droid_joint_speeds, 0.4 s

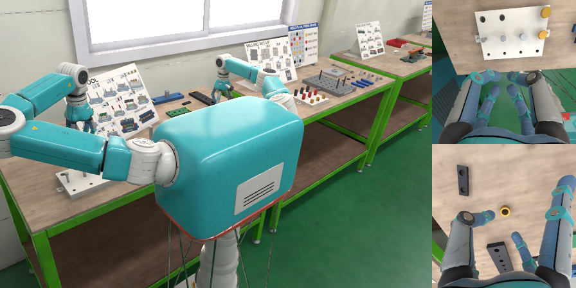R joints 72 59 -61 49 86 -91 -28, 575 -489 81, -1 -1 -100, 85 53 -1, 41, tips 0 -28 123, 91 0 113, 0 27 123, -93 0 111. L joints 88 78 -66 116 -73 95 9, 401 292 215, 1 0 -100, 65 -76 0, 19, tips 0 16 123, 16 0 123, 0 -16 123, -16 0 123. Torso joints 429. Base. Camera -568 603 801, 62 -58 -53, -65 -75 7

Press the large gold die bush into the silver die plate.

[-0.03, -0.03, -0.15, -0.04, 0.09, 0.16, -0.02, 0.68, 0.000, 0.000, 0.000, 0.003, 0.000, -0.003, 0.000, 0.000, 0.000, 0.000, 0.000, 0.000, 0.00, 0.00, 0.00, 0.00, 0.00, 0.00, 0.00, 0.86, 0.000, 0.000, 0.000, 0.000, 0.000, 0.000, 0.000, 0.000, 0.000, 0.000, 0.000, 0.000, -0.003, 0.000, 0.000, 0.000]
